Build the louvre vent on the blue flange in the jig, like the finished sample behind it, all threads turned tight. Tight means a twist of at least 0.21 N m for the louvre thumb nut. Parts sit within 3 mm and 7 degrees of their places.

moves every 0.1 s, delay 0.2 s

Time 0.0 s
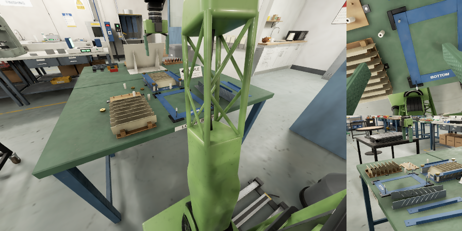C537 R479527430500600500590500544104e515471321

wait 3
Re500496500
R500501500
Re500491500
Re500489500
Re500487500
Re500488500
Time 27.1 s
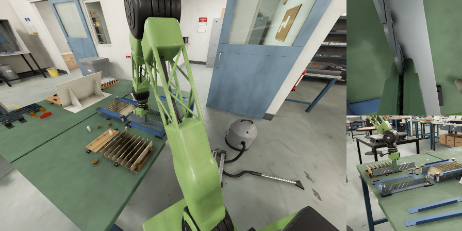C537 R448641418498600501457500410003e486489353

R500502500
hold
hold
R501508500
R501517500
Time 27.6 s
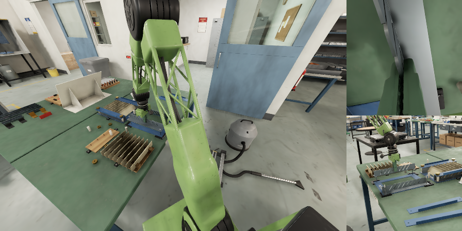C537 R448643418498600501457500410003e485490355

R500522500
R500524500
R500518500
R500509499
R500504499
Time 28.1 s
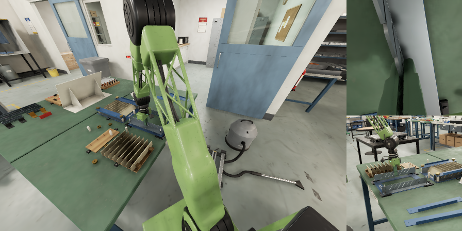C537 R448653418498600501457500410003e481495361

R500503500
hold
R500500500
hold
hold
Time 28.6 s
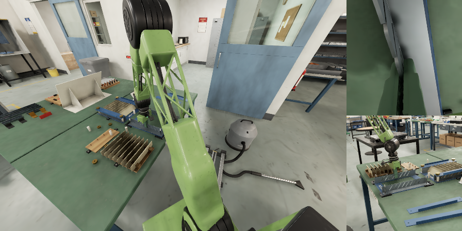C537 R448656418498600501457500410003e481496363

hold
R500499500500500500510
R500499500500500500508
hold
hold
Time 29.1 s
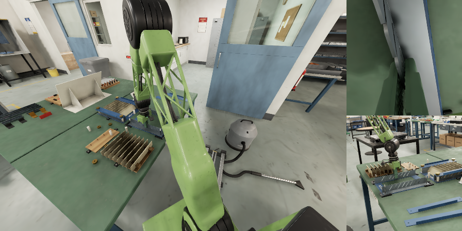C537 R448656418498600501457500410011e480496363

R500500500
R500495500
R500487500
R500478500
R499472499500499500500
R491468497500492500500
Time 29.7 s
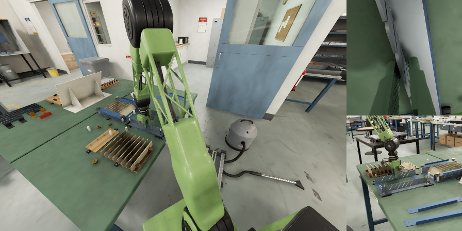C537 R448653418498600501457500410014e481494361

R481468495500483500516
R472478492500474500500
R466490490500469500500
R463496489499467499500
R464496489500466499500
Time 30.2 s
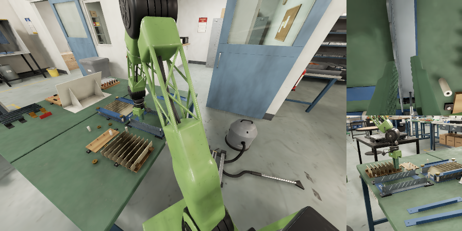C537 R439638415498600501485501401030e481489350

R464496489500466500500
R464496489500467500500
R466496491500469500500
R470497491500472500500
R478497493500480500500
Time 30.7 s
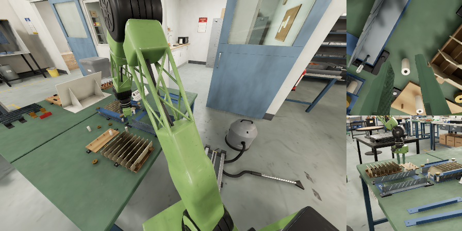C537 R419636409499600500546500411030e471491346

R486498496500487500500
R494499499
R498500500500498500500
hold
hold
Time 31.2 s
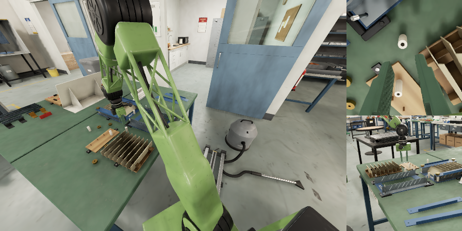C537 R411635407500600500569500427030e467492345

R501509501500500500497
R503518502
R504527504
R504529504
R502526503
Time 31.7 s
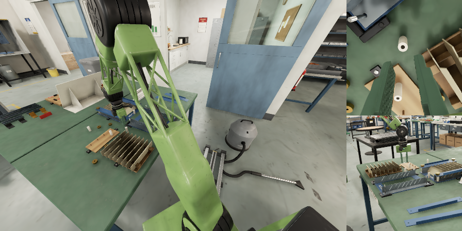C537 R412640408500600500569500428027e465494349

R501520500
R501514500
R500510500
R500506500
hold
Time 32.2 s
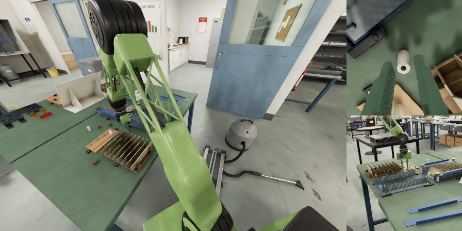C537 R413651409500600500569500428027e461499354

hold
R500500500500500500473
hold
hold
hold
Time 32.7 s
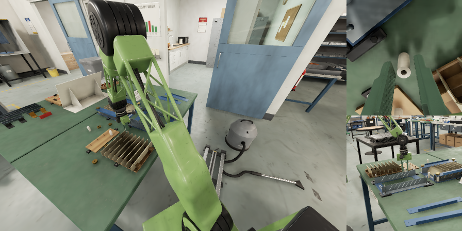C537 R413652409500600500569500428019e461499354

hold
hold
hold
hold
R500488500
R500476500
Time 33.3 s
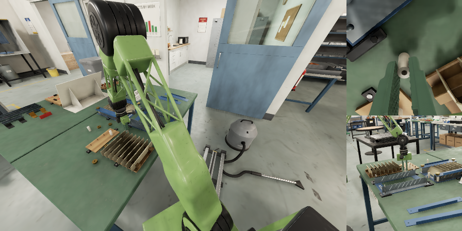C537 R413652409500600500569500428014e461499354

R500464499
R502461502
R518468508500498500500
R534479516500496500500
R545491522499495500500
